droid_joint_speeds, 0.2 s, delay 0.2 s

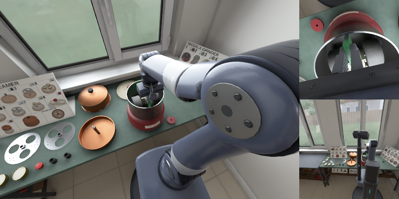R joints -9 5 107 0 67 0, 358 48 243, 0 1 -100, -15 99 1, 9. Torso joints 421. Base. Camera 13 136 719, 59 -15 -79, -24 -97 0

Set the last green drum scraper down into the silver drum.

[-0.01, 0.06, 0.07, 0.00, -0.12, 0.01, 1.00, 0.000, 0.000, 0.000, 0.00]
